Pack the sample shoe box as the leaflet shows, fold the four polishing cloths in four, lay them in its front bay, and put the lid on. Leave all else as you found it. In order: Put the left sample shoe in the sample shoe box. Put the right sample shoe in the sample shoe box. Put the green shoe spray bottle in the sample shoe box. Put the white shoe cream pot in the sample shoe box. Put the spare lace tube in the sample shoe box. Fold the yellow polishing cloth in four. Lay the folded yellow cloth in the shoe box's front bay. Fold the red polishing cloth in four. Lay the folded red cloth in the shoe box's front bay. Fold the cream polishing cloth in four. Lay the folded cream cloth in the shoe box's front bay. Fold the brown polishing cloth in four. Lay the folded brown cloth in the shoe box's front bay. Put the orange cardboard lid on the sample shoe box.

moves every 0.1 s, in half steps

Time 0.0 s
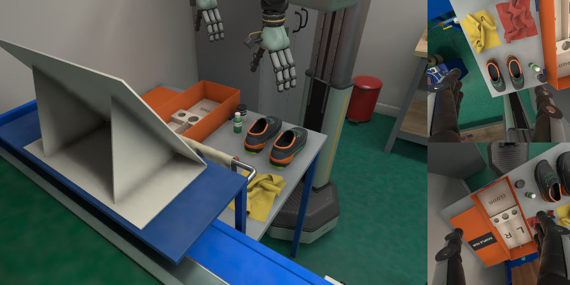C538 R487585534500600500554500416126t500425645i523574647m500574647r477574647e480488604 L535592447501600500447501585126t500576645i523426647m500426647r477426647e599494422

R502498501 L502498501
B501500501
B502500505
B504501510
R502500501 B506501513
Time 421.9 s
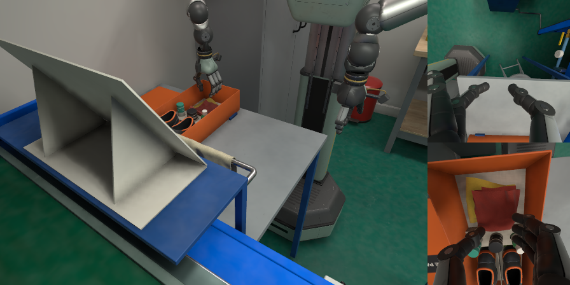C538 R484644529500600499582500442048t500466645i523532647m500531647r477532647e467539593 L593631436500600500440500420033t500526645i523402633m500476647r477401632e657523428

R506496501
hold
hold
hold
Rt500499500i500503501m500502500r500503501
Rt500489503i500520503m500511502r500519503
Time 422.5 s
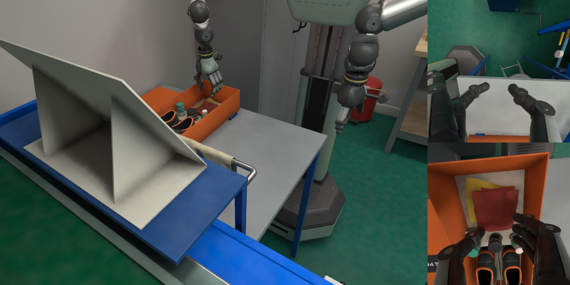C538 R485643529500600500582499442049t500466645i523534647m500533647r477534647e467539593 L593631436500600500440500420033t500526645i523402633m500476647r477401632e657523428

Rt500474504i500538500m500526503r500538500
Rt500464500i500552491m500535500r500553491
Rt500468497i500545485m500531497r500545485
Rt500479496i500533483
Rt500489497i500518488r500514491
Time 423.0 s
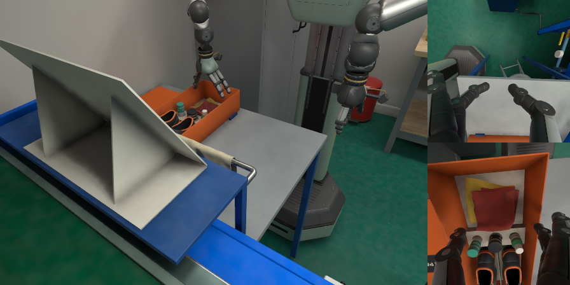C538 R485643529500600500582499442126t500428646i523597634m500572647r477593637e467539593 L593631436500600500440500420033t500526645i523402633m500476647r477401632e657523428

Ri500509492r500511491
Rm500501500
R503494499501500503500t500500499i500502498m500499500 L500498500
R505486491499498502500t500501500i500504496 L497496496499496502500
R507476483496494503500t500503500i500504497m500497500 L491494491497494501500
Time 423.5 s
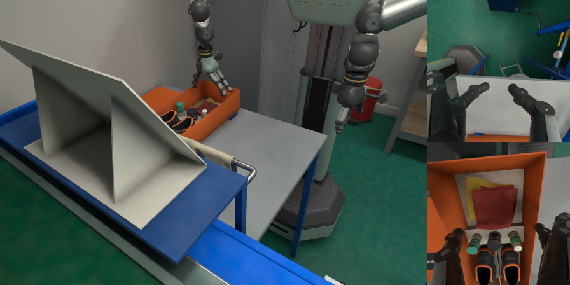C538 R485641528499600499582500443126t500426645i523600632m500572647r477602629e466539592 L592630435500600499441499419033t500526645i523402633m500476647r477401632e657523428

R508468475495492504500t500502501m500497501 L487490486496490503500
R509462466495490504500t500506502i500501499m500491503r500498502 L481488484495488504500
R510456460495488506500t500502500i500501499m500498500r500501500 L479488480495486504500
R508456455495488506500t500504499m500498499 L474488480495486504500
R507460452495488506500m500500498 L473488479495486504500
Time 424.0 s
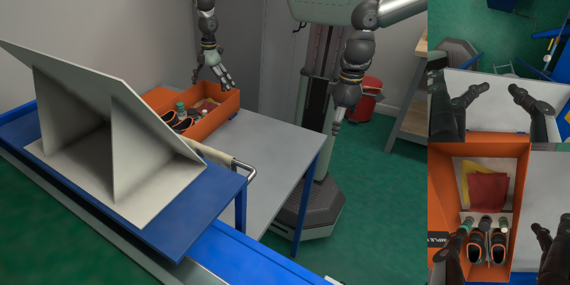C538 R487631517495600494588502452118t500431646i523602630m500567647r477603629e466535587 L586628430497600495451494413033t500526645i523402633m500476647r477401632e654522428

R505466451495488506500t500505499m500496499e500478462 L469488477495486504500
R503470447493488505500t500507500 L467488476495486504500
R500476448493488505500t500509500m500494500 L467490476498484508500t500501500m500499500e482496500
R498482447488488505500t500508500 L467490476502482514500
R496486444484488505500t500508500m500495500 L466490475506482519500m500499500
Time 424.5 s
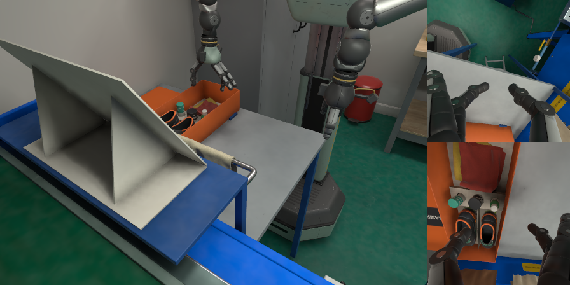C538 R486625501491598484593503462101t500441645i523602630m500560647r477603629e466531578 L576625423489599493466490407034t500527645i523402633m500475647r477401632e651522428

R496486439482486504500m500495500 L463490476509482523500t500501500m500499500
R493486435482486504500t500506500m500495500 L458490476509482523500t500502500m500498500
R488488433482488504500m500495500 L456490477509482523500
R485490429480488503500t500501499m500495500 L452492475509480523500t500502500
R483492428480486503500m500495500 L452492475509480523500m500499500
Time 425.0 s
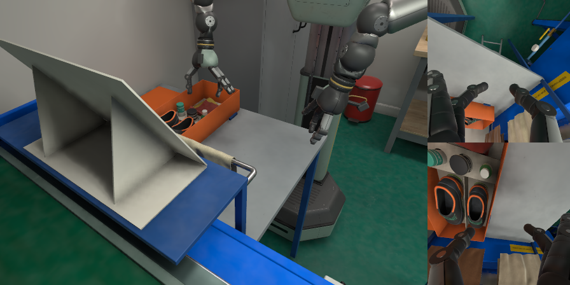C538 R483622482491594467597500474088t500447645i523602630m500553647r477603629e467532574 L563623416470595498486493401038t500529645i523402633m500473647r477401632e654527427

R482492430482486504500t500502500m500495500e502506479 L452492475509482523500m500499500
R481492429482488504500m500495500e503502477 L451494472508482524500t500501500m500499500
R480494431480488503500t500506500m500495500 L452496471506482523500t500502500m500498500
R476496433480488503500t500503500m500495500 L454496467507482522500
R475498435480488503500t500505500m500495500 L452496466504482522500t500502500m500498500
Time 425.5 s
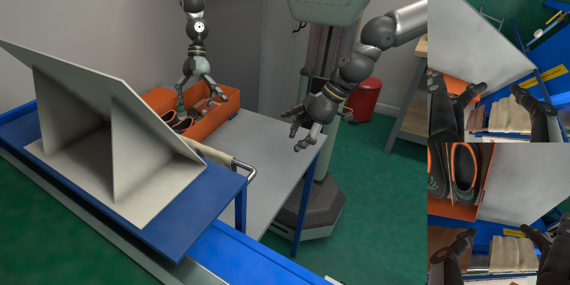C538 R476621462493587451599500486078t500450645i523602630m500545647r477603629e467534568 L549622407451587498504499400042t500530645i523402633m500471647r477401632e654533427

R472500436478488502500t500507500m500495500 L453500464500484522500e488522498
R470502437479490501500t500510500m500495500 L452502462496484521500t500502500m500498500
R469504439479492501500m500495500 L452502459495484522500
R468506436477490501500t500499500m500495500r500499501 L451504456495484522500t500502500m500498500
R467510438477490501500t500499500m500499500r500499500e508528468 L453506453495484522500
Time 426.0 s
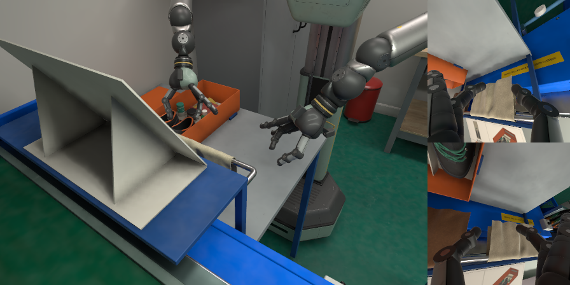C538 R468623443498576435600499495063t500458645i523602630m500538647r477603629e468541563 L534623395436576487519499402046t500532645i523402633m500469647r477401632e650540427

R469510439478492502500t500503500m500497500e510528463 L452504454496486521500t500502500m500498500
R468510445481492501500m500496500e512530459 L457506457497486519500
R472510454484494501500t500505500m500495500e513528462 L463504463496488516500
R479506467486496502500t500505500 L475504471496490512500t500501500
R488504480490496502500t500501500m500499500 L484502483497494510500
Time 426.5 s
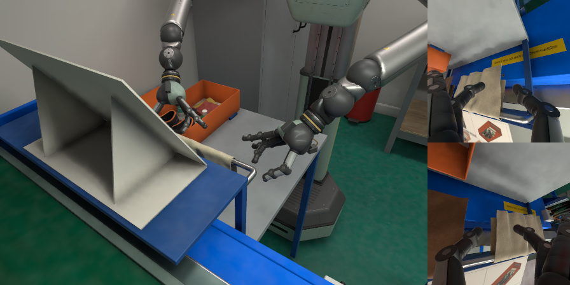C538 R460625430501565424600500502054t500462645i523602630m500534647r477598633e471547555 L524625384428566478530500404049t500534645i523402633m500467647r477401632e642548427

R495500493496498500500t500504499i500499501m500494499r500504497 L494498495
Rt500501500i500500499m500499500r500505496
R504496502t500502500m500498500
Ri500501499m500502500
R502500501m500500501 L502502501
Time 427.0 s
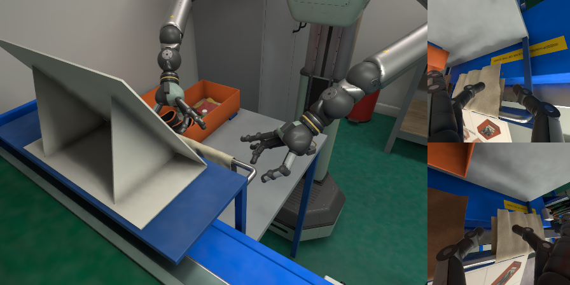C538 R459625429502564423600500502050t500464645i523602629m500532646r477602630e471548555 L523625384427564477530500405049t500534645i523402633m500467647r477401632e642549427

R504504500t500502500m500501500 L497508501
R506510497500498500500t500503500m500499500 L495514502500502500500t500498500m500502500r500496497
R505514494t500503499i500499501m500495499r500501499 L493518501t500495499i500497497m500508498r500498498
R506518492500496500500t500501500i500500501m500499500 L492522498500502500500t500497500i500496496m500503500r500497497
R506520489t500501500m500499500 L488524496500504500500t500497499m500504499r500499499
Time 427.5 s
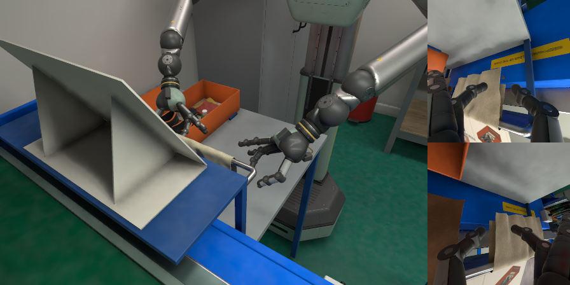C538 R460630427504564424600500504046t500467645i523603629m500530646r477601631e472550552 L521630383427564479528500404042t500531645i523402633m500472646r477399630e639552428

R505520487500496500500t500504499i500498502m500495499r500500499 L487524495500504500500t500499500m500500501r500498498
R504518484t500501500i500499500m500499500r500502498 L485524494500504500500m500501500r500499499
R502518483499496502500t500503500i500501499m500497500r500502498 L485522494t500496500i500497497m500506499r500502502
R502516483499496502500t500501500m500499500 L483518493498504499500t500498500i500495496m500502500r500499500
R500514482500496500500t500504500i500501499m500494499r500501499 L484516492t500500501m500500501
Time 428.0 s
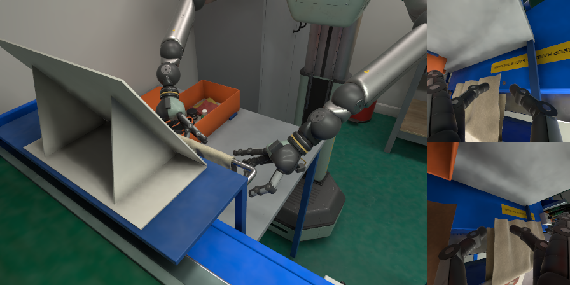C538 R461635422506564424600500508040t500470644i523600631m500527646r477600632e476554545 L516637381426565481524500403036t500528645i523401633m500475646r477397629e631557430

R499512481t500502500i500502498m500499500r500503497 L482514491499502502500t500497500i500496497m500504500r500501500
R498512478500498500500m500501501 L481514488t500499500i500497497m500501500r500500499
R493510474t500503500m500496500r500503497 L480512483500500500500m500501500
R493508474t500500501i500503497m500500501r500504497 L479508484t500499500m500499500r500496496
R501504480 L480506494r500496496
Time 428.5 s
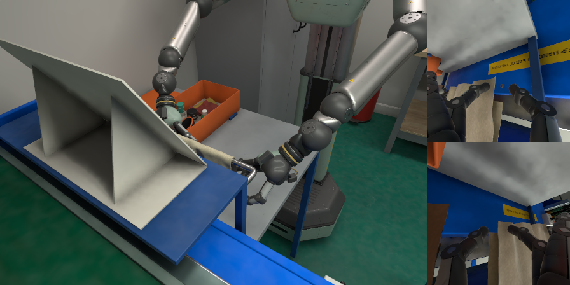C538 R459639415507564424600500510035t500472645i523599632m500524647r477600631e482558536 L510641376426564482524500403034t500527645i523398629m500476646r477402633e619561435

R509502487t500504500i500502498m500495499r500502498 L484502505
R517498489t500502500m500500499r500502498 L484498514t500499500
R523496490m500501500r500501499 L485496517
R520498492 L487498516r500496496
R512498495 L492498511
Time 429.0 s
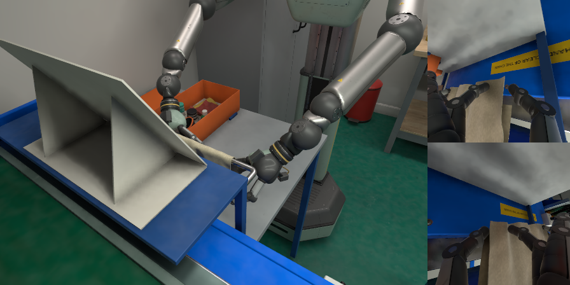C538 R463639411507564424600500509033t500474645i523598633m500524646r477602629e485560532 L505641379426564482524500403033t500526645i523397629m500476646r477402633e614562437

R507498499
hold
Lr500496496
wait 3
Lr500496496
L504496505
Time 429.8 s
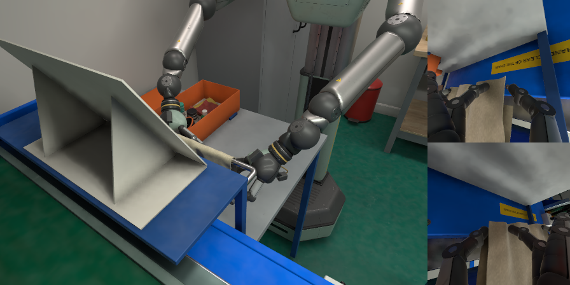C538 R463639411507564424600500509033t500474645i523598633m500524647r477602629e486560532 L505641379426564482524500403033t500526645i523397629m500476646r477402634e613563438

R504496505
L505494503
Ri500503498 Lr500496496
hold
Ri500504496
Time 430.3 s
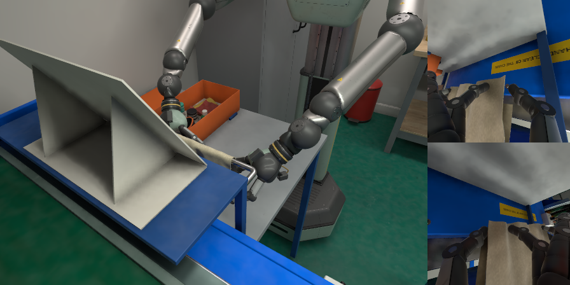C538 R463639411507564424600500509033t500474645i523600631m500524647r477602629e485559532 L505641379426564482524500403033t500526645i523397629m500476646r477403634e614562437

Rt500501500m500499500 Lt500497500m500502500r500495495
Rt500504499i500500499m500494499r500498501 Lt500497499i500501501m500505499r500495496
Rt500501500i500501499m500499500r500501500 Lt500499500i500499500m500501500r500495495
Rt500502499m500498499r500501500 Lt500499500i500500501m500501500
Rt500505499i500499501m500493498r500498502 Lt500496499i500503503m500505498r500499499
